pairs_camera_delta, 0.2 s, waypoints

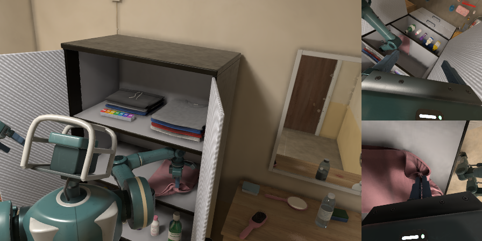R -17 342 1489, -2 92 40, -9 39 -91, 4. L -634 101 1079, 46 61 64, -88 21 44, 110. Camera 1799, 8 -91 -41

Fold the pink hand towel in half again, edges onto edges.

R: position x=-7 y=-6 z=+12 rotation rx=+2.0 ry=-4.4 rz=-2.0 grip=-2 | L: position x=+0 y=+0 z=+0
